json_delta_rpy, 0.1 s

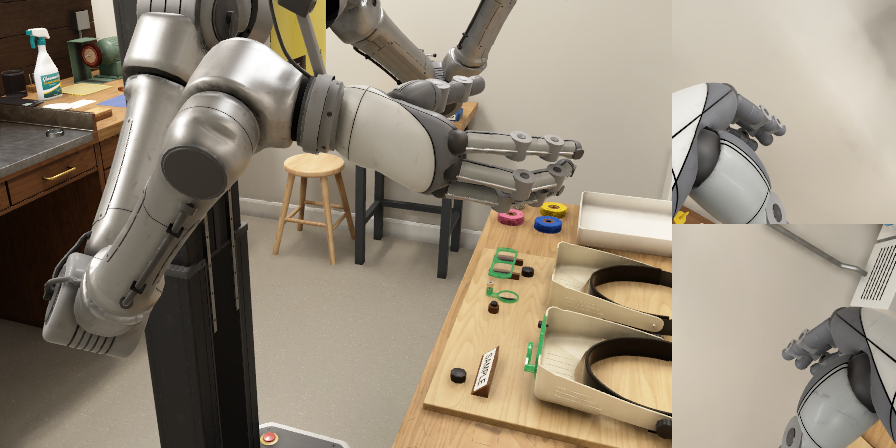R 516 -447 1323, 67 74 3, 70 -62 -35, 104, tips 9 -10 133, 25 112 135, 7 113 135, -11 113 131. L 610 267 1397, 29 -95 -8, -95 -29 7, 104, tips 9 10 133, 25 -112 135, 7 -113 135, -11 -113 131. Base. Camera 572 -1009 1466, -33 85 -40, 93 36 0

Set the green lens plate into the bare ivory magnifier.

{"right": {"position": {"x": -1.0, "y": 1.1, "z": 0.9}}, "left": {"position": {"x": -0.9, "y": 0.8, "z": 0.2}}, "base": {"forward": -0.3, "left": 0.3, "turn_left": 0.0}}
